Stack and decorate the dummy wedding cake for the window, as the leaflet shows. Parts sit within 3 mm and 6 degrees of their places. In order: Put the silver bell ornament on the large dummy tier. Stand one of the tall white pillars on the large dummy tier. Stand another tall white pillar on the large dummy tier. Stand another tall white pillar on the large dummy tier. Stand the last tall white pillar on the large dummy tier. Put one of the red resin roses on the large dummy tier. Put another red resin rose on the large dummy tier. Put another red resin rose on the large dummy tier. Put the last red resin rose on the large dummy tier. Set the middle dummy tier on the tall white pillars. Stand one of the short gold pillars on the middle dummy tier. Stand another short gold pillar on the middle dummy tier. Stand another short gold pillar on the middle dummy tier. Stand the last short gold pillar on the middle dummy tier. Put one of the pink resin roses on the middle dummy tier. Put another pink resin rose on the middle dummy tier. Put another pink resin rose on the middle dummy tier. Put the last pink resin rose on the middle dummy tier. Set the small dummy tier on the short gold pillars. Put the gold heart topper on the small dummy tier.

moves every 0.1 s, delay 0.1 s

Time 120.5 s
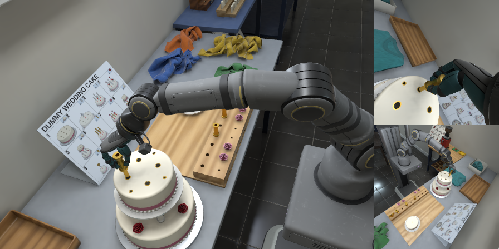C545 R441646362499600501400499500011t513526605i520549605m505551605e545590351

R501518501
R500522501
R500523501
R500520501t500508497m500495497
R500513501
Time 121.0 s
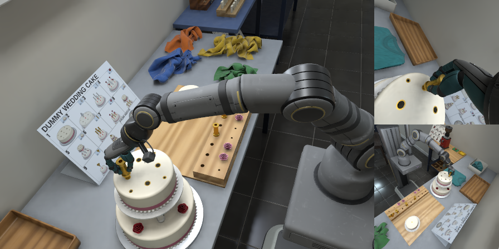C545 R441654362498600502400498500011t513526605i520549605m505551605e544591351

hold
hold
hold
R501500501500499500500t500507498i499497499m500497499
R501499501t500502500i500499500m500499500
Rt500499500i500501500m500501500
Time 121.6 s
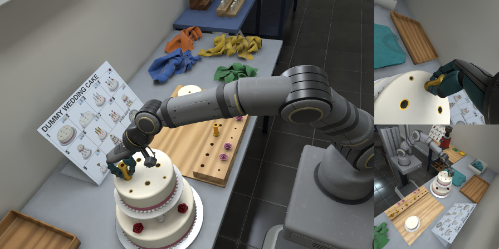C545 R441657362498600502400498500011t513526604i520549605m505550605e543591351

R500499501t500499500i500501500m500501500e500501496
R500499501t500498500i500502500m500502500
R500496501t500498500i500503500m500502500
R500484501t500494500i500507500m500506500
R501470502t500490500i500513500m500511500
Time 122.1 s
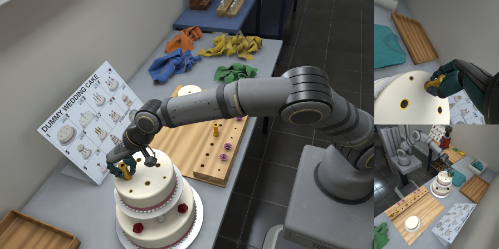C545 R441656362498600502400498499017t513523604i520552606m505553605e543591350

R504458505500501500500t500493500
R509455511500503500500
R518467524500506500500
R527484537500510500500
R533504547500512500500
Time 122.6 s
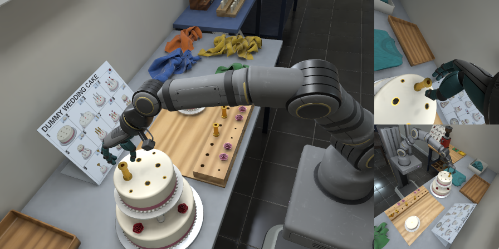C545 R444643365498600502400498502036t513515604i520564606m505563605e547588351

R537518551499513500500
R538527552499514500500
R538531552499514499500
R538533552500514499500
R538534552500514499500
